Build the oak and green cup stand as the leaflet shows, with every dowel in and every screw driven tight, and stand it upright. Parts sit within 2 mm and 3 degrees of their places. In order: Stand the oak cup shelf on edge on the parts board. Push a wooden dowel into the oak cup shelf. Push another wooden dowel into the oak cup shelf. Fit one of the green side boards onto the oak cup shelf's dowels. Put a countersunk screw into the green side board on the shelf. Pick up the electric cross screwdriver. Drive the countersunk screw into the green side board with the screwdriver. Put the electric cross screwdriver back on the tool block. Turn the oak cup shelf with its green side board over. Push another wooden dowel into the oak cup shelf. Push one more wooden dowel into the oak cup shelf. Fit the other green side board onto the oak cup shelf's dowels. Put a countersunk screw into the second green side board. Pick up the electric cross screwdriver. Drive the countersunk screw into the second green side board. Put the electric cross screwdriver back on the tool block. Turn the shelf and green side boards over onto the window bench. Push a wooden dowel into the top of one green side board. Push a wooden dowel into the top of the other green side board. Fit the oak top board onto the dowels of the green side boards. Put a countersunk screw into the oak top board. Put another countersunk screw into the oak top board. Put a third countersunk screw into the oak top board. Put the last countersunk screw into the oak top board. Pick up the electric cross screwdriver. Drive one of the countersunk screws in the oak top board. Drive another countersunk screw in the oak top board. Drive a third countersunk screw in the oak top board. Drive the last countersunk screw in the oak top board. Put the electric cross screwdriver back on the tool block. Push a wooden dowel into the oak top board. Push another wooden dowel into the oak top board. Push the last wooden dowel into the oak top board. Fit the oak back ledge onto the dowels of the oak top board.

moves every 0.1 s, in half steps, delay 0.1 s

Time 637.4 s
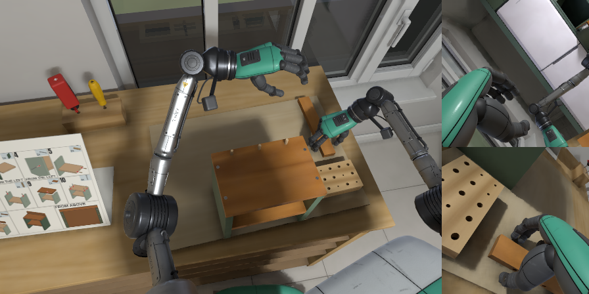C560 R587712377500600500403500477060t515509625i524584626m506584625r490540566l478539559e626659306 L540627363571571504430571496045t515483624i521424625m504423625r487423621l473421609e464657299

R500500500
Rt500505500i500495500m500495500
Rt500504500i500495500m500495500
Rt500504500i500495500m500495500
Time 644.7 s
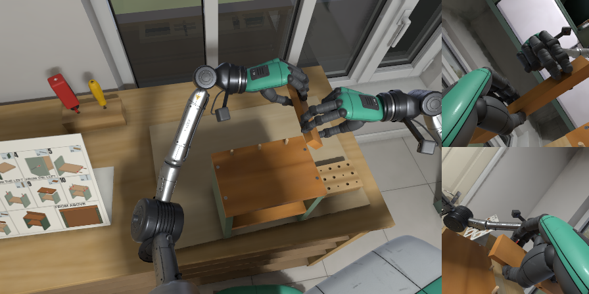C560 R550635340429571496429429496037t514520625i523573625m505573626r490543556l478542551e648661291 L547638363571570500430571491013t515469624i520441625m504441625r488441621l472443609e467664298

Rt500495500i500506500m500506500r500499501l500499501
Rt500489499i501511500m500510500r500497503
Rt501488500i501513500m501512500r500498506l501498505
Rt501492500i501508500m501507500l501499504
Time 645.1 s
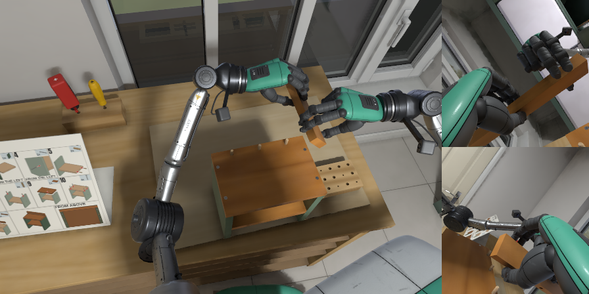C560 R550635340429571496429429496049t514515624i523579626m505579626r490541557l478541552e648661291 L547638363571570500430571491012t516468624i520441625m504441625r488442621l473444609e467664298

Rt500497500i500502500r500500503l501498504 Lt501472488i501517493l500501500
Rr500500502l500500504
R506494499t500501500r500500502l500500504
R531468501i500499500r500500502l500500502 Li498515494r500501500
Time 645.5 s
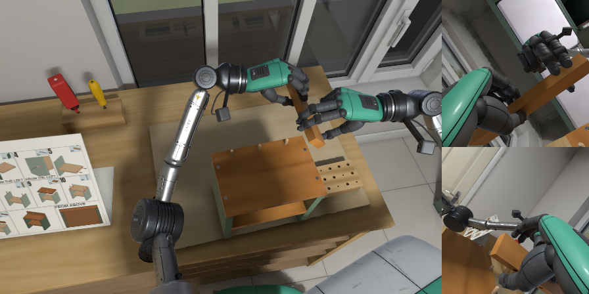C560 R550635340429571496429429496063t515508624i524586626m506586626r490540562l479539557e648661291 L547638363571570500430571491012t516468624i522441625m504441625r488442621l472444609e467664298

R555444503r500500502l500500501
R545454501r500500502e516474498 Le477482499
Le454462496
R501498498 L497498501e447450497
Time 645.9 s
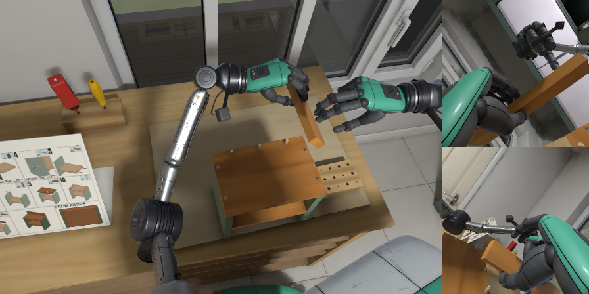C560 R558627340429571496430429496062t515508624i523585626m506586626r490540565l478539559e650657290 L547638362571570500430571491012t516468624i521441625m504441625r488442621l472444609e465663298

Le453446495
Le458446494
L500496500t500473489i499516493e464444493
Le470444495
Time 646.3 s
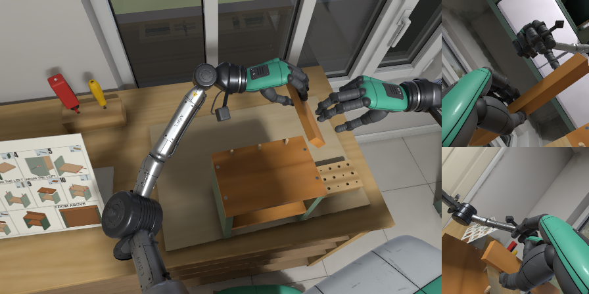C560 R558627340429571496429429496062t515508624i523585626m506586626r490540566l478539559e650657290 L547638363571570500430571491012t516468624i521441625m504441625r488442621l472444609e455652297

L500498500498498499500e474446492
Le480444494
Le486444496
L498498499e491444496
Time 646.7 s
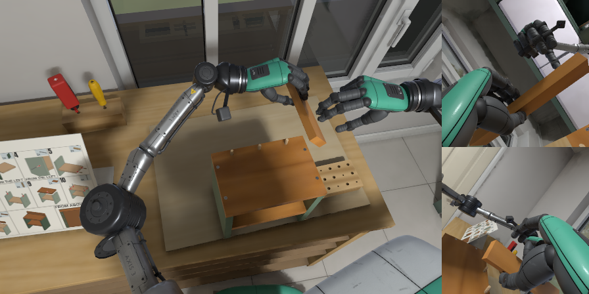C560 R558627340429571496429429496062t515508624i523585626m506586626r490540566l478539559e650657290 L547638362571570500430571490012t516468624i521441625m504441625r488442621l472444609e450640296

Le493444493
L500496500e497444493
Le500446493
Le507446497
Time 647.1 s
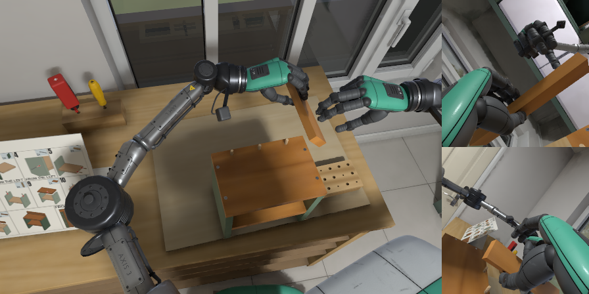C560 R558627340429571496429429496062t515508624i523585626m506586626r490540566l478539559e650656290 L547638362571570500430571490012t516468624i521441625m504441625r488442621l472444609e448628294

Rm500499500 Lt499473489i499516494l501501499e506446494
R515488503499500497500t500506500i500494500m500494500e501500498 L497494498502488497500e490458482
R541472507499500494500t500512500i500489500m500488500e508480503 L493492493503472495500
R552468512499502487500t500512500i500489500m500487500 L486490488503460492500
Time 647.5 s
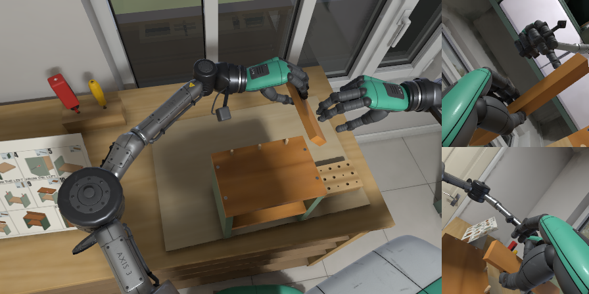C560 R560626341430571496429430496060t515509624i523584626m506584626r490540566l478539559e650656290 L547637363572570502431571489012t516468624i521440625m504441625r488442621l473444609e448618292

R549480516500504481500t500511500i500488500m500487500 L484488487504456491500
R545494520500504478500t500510500i500487500m500487500 L486488488504456491500
R543502521500504478500t500510500i500488500m500494500 L489490491504456491500
R541504522500504478500t500509500i500494500m500494500 L489492491504456491500
